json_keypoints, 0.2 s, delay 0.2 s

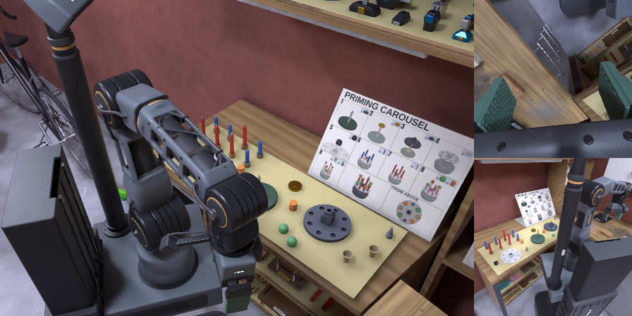R 164 -270 305, -8 0 -100, 3 100 0, 94. Base. Camera 79 -675 922, 19 74 -64, 97 -26 -2
{"arm": {"points": [173.8, -270.4, 424.3, 162.2, -327.0, 304.6, 165.2, -213.0, 304.8]}, "base": [0.0, 0.0, 0.000]}

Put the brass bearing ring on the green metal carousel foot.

{"arm": {"points": [237.0, -196.2, 387.0, 212.5, -251.6, 268.8, 219.0, -137.7, 269.1]}}
